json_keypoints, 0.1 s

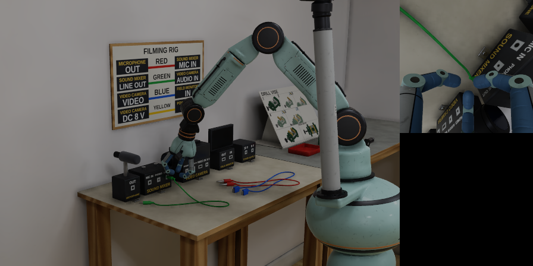R 481 264 64, 29 0 -96, 96 5 29, 22, tips 0 -18 133, 15 12 133, -15 13 133. Base. Camera -744 1526 603, 65 -73 -21, -75 -66 0
{"arm": {"points": [446.4, 263.2, 178.8, 460.7, 262.5, 57.9, 500.8, 264.7, 69.8], "thumb": [0.0, -18.0, 132.6], "index": [15.0, 11.7, 132.7], "middle": [-15.2, 12.5, 132.9]}, "base": [0.0, 0.0, 0.000]}

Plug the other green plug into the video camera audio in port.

{"arm": {"points": [438.2, 268.7, 199.0, 451.0, 267.6, 77.7, 492.6, 270.7, 89.9], "thumb": [0.0, -20.0, 132.4], "index": [17.1, 9.7, 132.2], "middle": [-16.9, 10.1, 132.0]}, "base": [-0.1, 0.0, 0.000]}
